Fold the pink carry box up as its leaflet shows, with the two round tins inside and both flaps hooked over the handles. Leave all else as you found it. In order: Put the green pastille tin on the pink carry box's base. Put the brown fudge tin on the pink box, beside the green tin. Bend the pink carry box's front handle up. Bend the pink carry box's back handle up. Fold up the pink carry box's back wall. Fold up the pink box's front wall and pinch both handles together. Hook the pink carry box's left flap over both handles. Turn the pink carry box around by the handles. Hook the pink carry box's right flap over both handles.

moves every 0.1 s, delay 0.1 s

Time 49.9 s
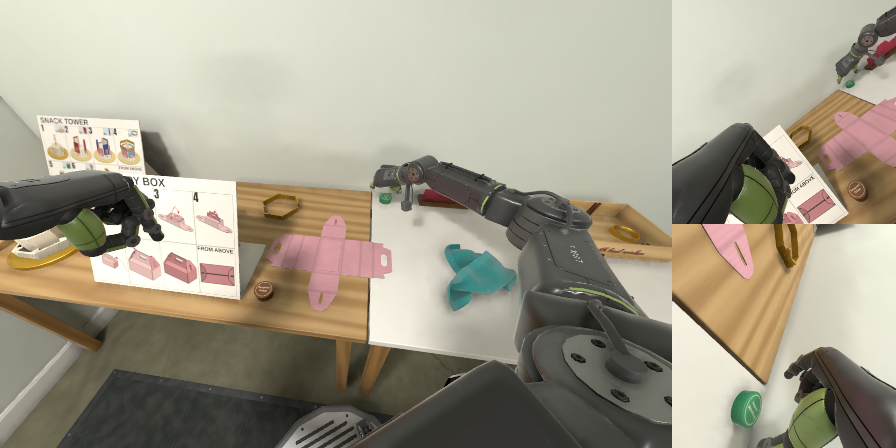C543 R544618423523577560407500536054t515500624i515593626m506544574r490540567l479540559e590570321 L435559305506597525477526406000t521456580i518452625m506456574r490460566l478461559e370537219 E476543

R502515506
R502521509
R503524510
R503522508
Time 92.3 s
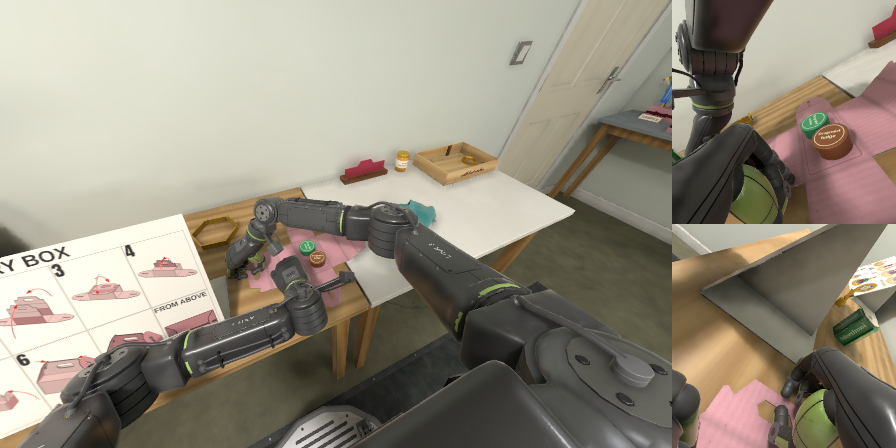C543 R437637343500600500409500458003t518532607i519556608m507544570r491541562l479540556e527580329 L474633340492590542548540422000t521456580i517453624m506456574r490460566l478461559e419602269 E476543

R501498499498500504500
R501493499496500508500m500500497r500500497l500501498
R502490500495500512500
R503489500493500515500i501493496m500500497r500501498l500501498
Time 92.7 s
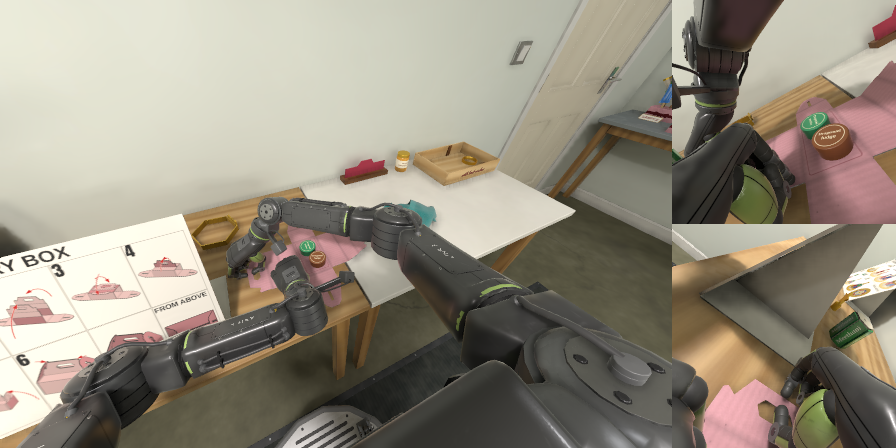C543 R437635342491600496410490458004t518532607i519556608m507544566r490540559l479540553e532583329 L475633340492590542548540422000t521456580i517453624m506456574r490460566l478461559e419602269 E476543

R504488501493500516500e519512499
R505487502492500517500m500501498r500501498l500501498e519513497 Li500501499
R506487502492500517500
R506487502492500517500 Li500501499
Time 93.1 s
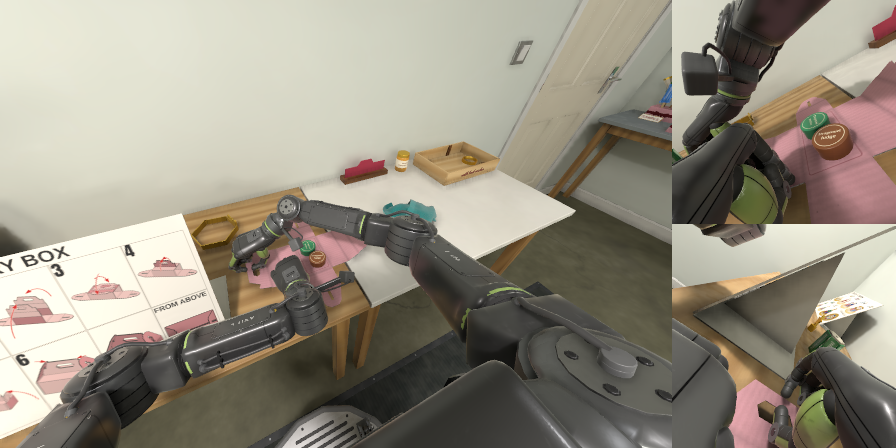C543 R438630343470595487414468460004t518532607i519556608m507544564r490541557l478541552e538587328 L475633340492590542548540422000t521456580i517453624m506456574r490460566l478461559e419602269 E476543

R507488502492500517500m500501499r499502499
R508488503492500517500 Li500500499
R509488504492500517500
R510489504492500517500 Li500499500
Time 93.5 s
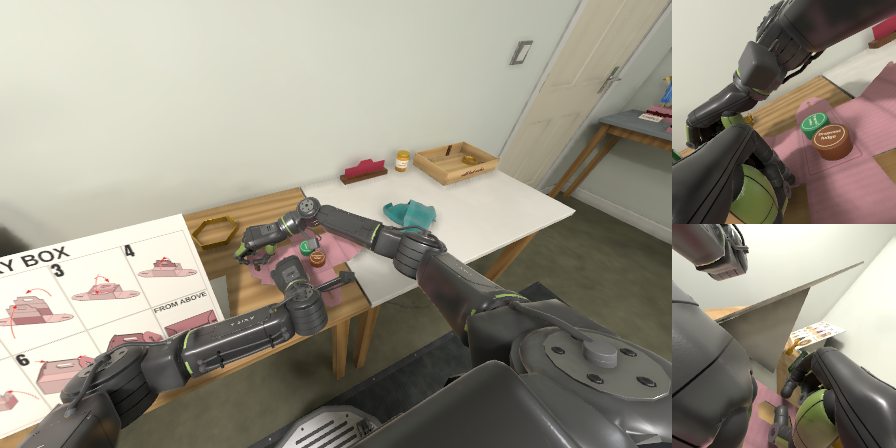C543 R440624344448582476426442466005t518531607i519556608m507545563r490543556l478542551e543596325 L475633340492590542548540422000t521456580i517453624m506456574r490460566l478461559e419602269 E476543

R511489504492500517500
R513489505492500516500 Li500498500
R515489506493500516500 Li499497500
R514491506494500514500
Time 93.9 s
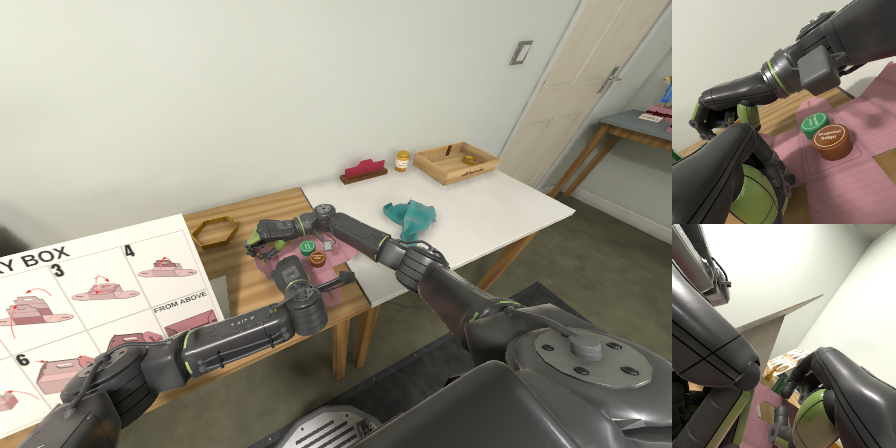C543 R444618346429562467443422474005t518531607i519555608m507546563r490543556l478542551e545602320 L475632340492590542548540422000t521456580i517453624m506456574r490460566l478461559e419602269 E476543

R513493505495500511500 Li499496501
R507496502497500507500 Li499496501
Li499495501
R500500499
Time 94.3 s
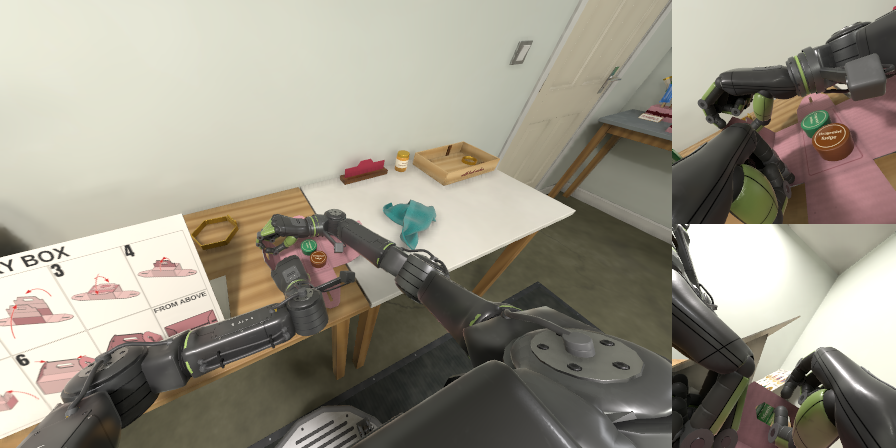C543 R449614348419547464458411480005t518531608i519555607m507546563r490543556l478542551e544606318 L475632340492590542548540422000t521456580i517451625m506456574r490460566l478461559e419602269 E476543

Li499495501
R499501499500500499500t500503497i501496498 Li499495501
R496503498501500496500t500501499i500499499 L499505499i499495501
R493505496503500493500t500499500i500501500 Li499494501
R490506494505500491500t500496500i499503500 Li499494501
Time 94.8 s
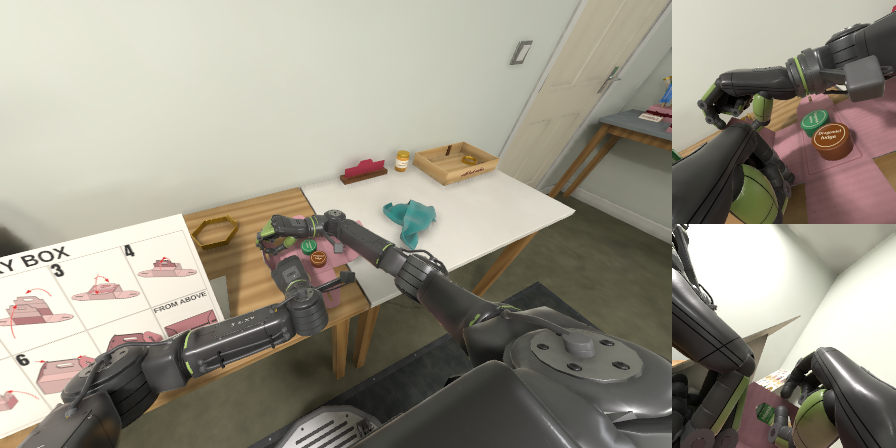C543 R448615348421550464455413479005t518531608i519555607m507546563r490543556l478542551e545605319 L475632340493590542548540422000t521456580i517451625m506456574r490460566l478461559e419602269 E476543

R488507493505500489500t500494500i499506500 L499504498i499494501
R491505495506500487500t499492500i498513500m500499505r500498504l500499504 L500500497i499494501
R495500497506500486500t500496499m500498507r500499504l500499503 L502496497
R499497498507500486500t500499499m500498507r500498507l501498506 L506493496499502501500
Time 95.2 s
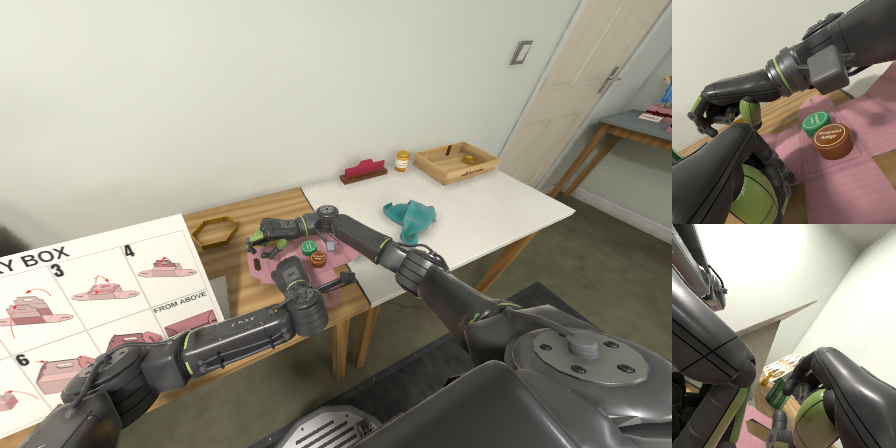C543 R444617346431565469441424473016t517524608i518564607m507545565r490542558l478541553e546601321 L475632339493591542548540422000t521456580i517449625m506456574r490460566l478461559e419602269 E476543

R502495497507500485500t500501499m500499507r500500504l500499503 L509491496498505501500i500499500
R501494496507500484500i500501500r500500504l500500503 L511494497497507501500i500502499
R499495495508500484500r500500502l500500502 L513497498496508502500i500502499
R499496494508499484500r500500502 L514499498495508502500i500499500
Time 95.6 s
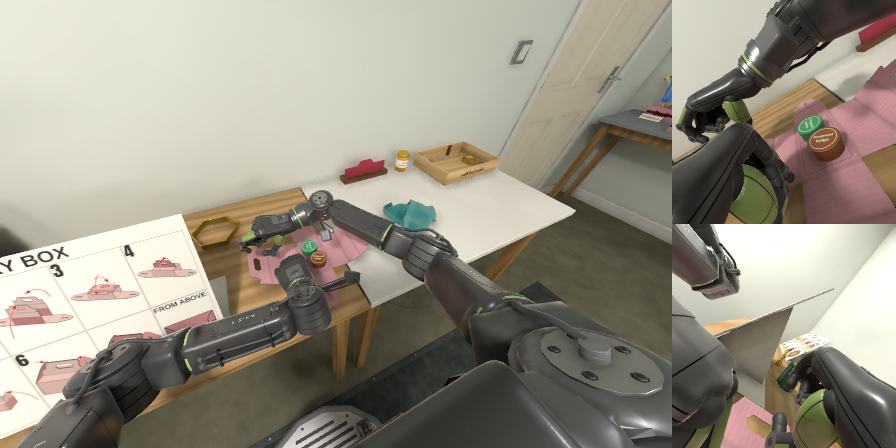C543 R445616345446580475427440467018t517524606i517569607m507543573r490541563l478540557e548595325 L478630338494592539543538418000t521456580i517452625m506456574r490460566l478461559e419601270 E476543

R499496494507499484500m500500501r500500502 L513499498495509502500i500498501
R498496494507500484500l501500501 L513500498496509502500i500498501e502492507
R498497494508500484500r500499501 L513500498496509502500
R498497493508500484500r500499501 L514499498496508502500
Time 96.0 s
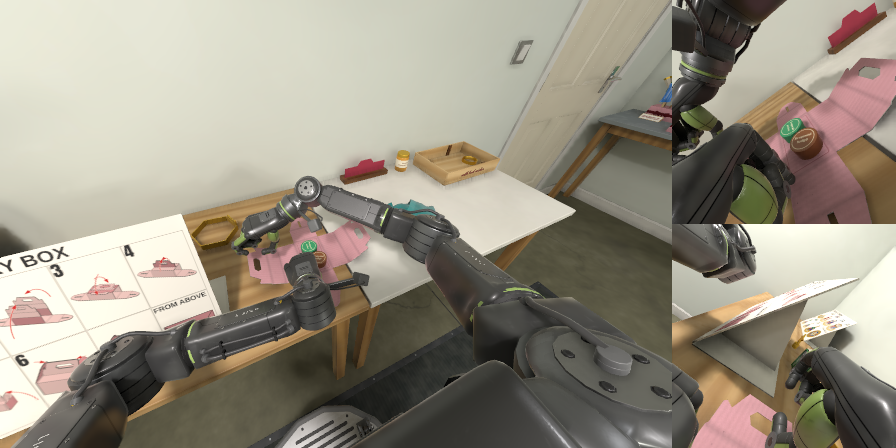C543 R445615343470594486415467460018t517524606i517569607m507543574r490541565l478539559e546583331 L485629337494594533529533410000t521456580i518452625m506456574r490460566l478461559e421598274 E476543

R498496493508500484500l500500501e486472508 L513499498496508501500
R498497494507500484500 L511500498496507501500
R498497494507499484500 L507501499497505501500
R498497493508499483500 L504503499
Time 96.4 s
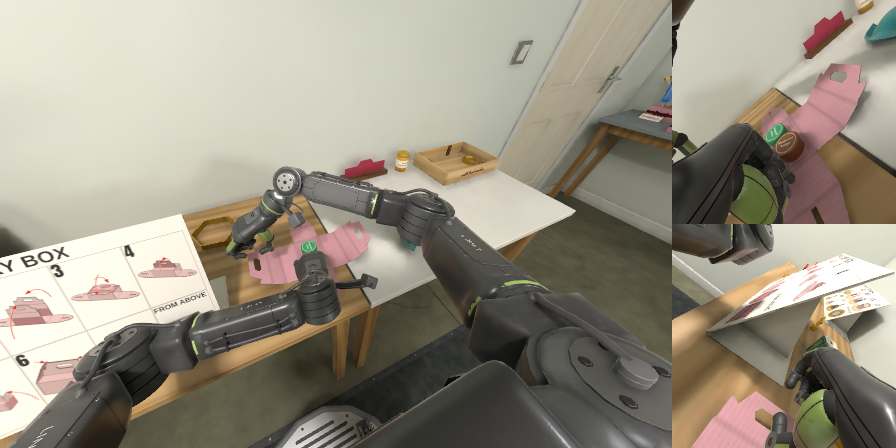C543 R446614341490599496410489458018t517524606i517569607m507543574r490540566l478539559e542575333 L490629337495596528519528406000t521456580i517452625m506456574r490460566l478461559e423596275 E476543

R499495494508500484500 L502503499
R499495494508500484500 L502504498
R499496494508500484500 L501504499499500500500
R498497494507500484500 L501504499
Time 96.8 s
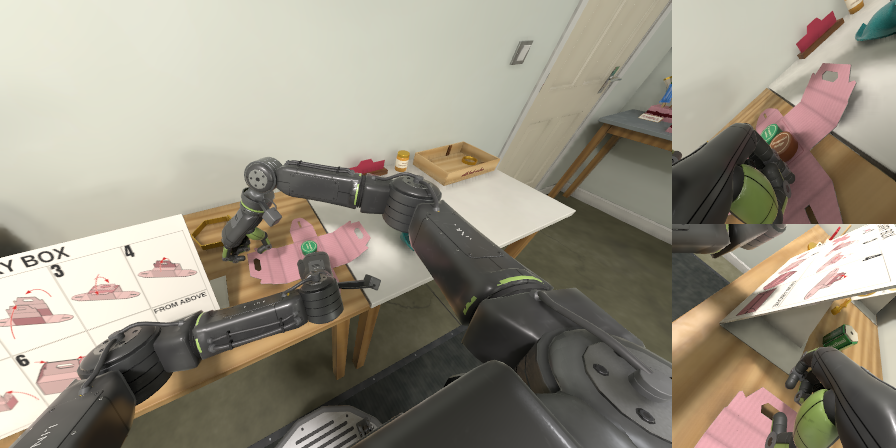C543 R446612339517598508411519458018t517524606i517569607m507543574r490540566l478539560e530564333 L492631336495596527517527405000t521456580i517452625m506456574r490460566l478461559e424597275 E476543

R499497494507500484500 L501503499
R499497495507500486500 L501503499
R499497495506500489500e481485494
L500502499
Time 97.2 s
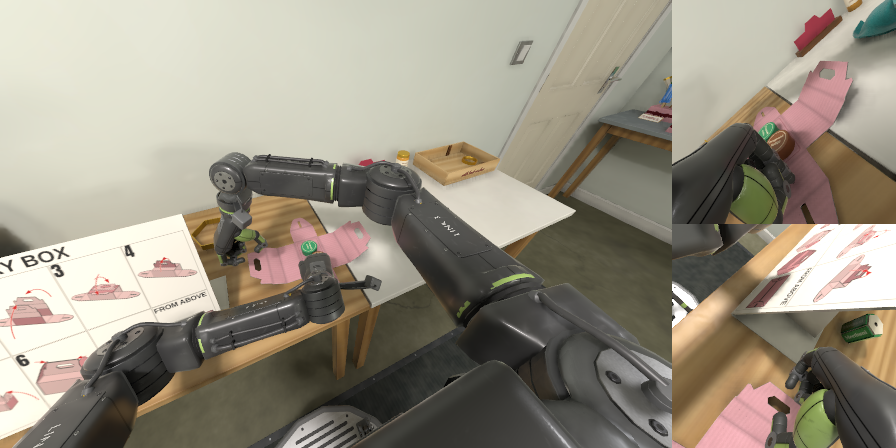C543 R447610338536592517417540461018t517524606i517569607m507543574r490540566l478539560e522559331 L492632336495597526517526405000t521456580i517452625m506456574r490460566l478461559e425597275 E476543

hold
R501501499500500500500
hold
hold
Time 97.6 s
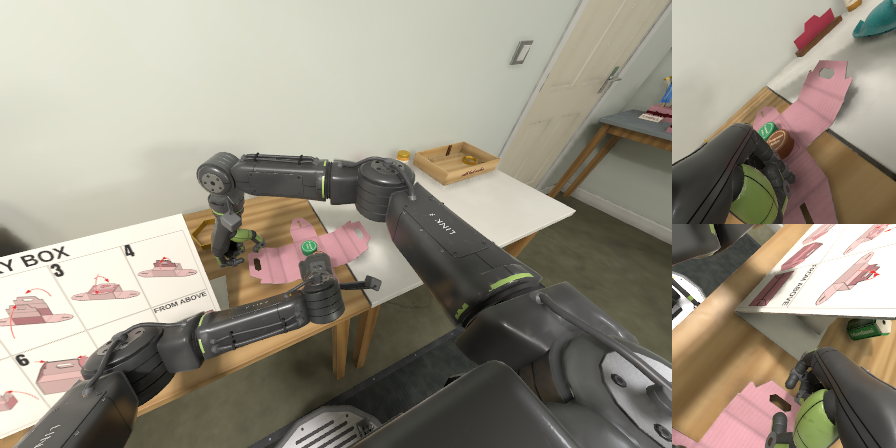C543 R447610338541589519419545462018t517524606i517569607m507543574r490540566l478539560e519557330 L492632337495596526517526405000t521456580i517452625m506456574r490460566l478461559e425597275 E476543

hold
hold
R500501498
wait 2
R500501499
hold
Rt500500501i500501502m499500501
Rt501495509i499508511m499501512r500499505l501499501
Rt502482517i501522518m498511532r499501525l502495512
